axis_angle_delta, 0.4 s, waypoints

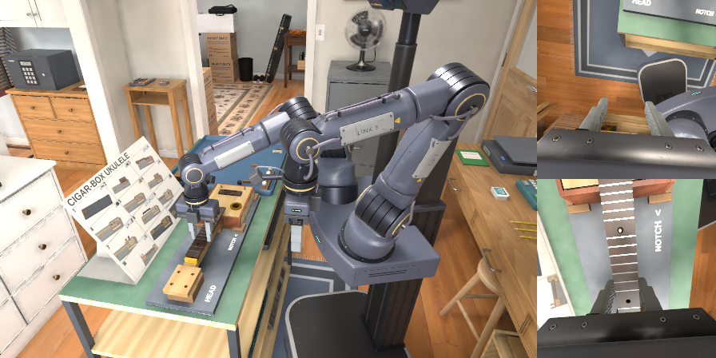R 527 78 943, 0 0 -100, -93 36 0, 37. L 299 326 1117, 0 0 -100, -30 -96 0, 58. Base. Camera 436 897 1606, -11 -85 -51, -99 14 -2

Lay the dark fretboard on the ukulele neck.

right position: 0.0 -0.1 -0.5; rotation: 0.01 0.20 0.98 0.5; gripper: 2.7
left position: 0.0 0.0 0.0
base: 0.0 0.0 0.0
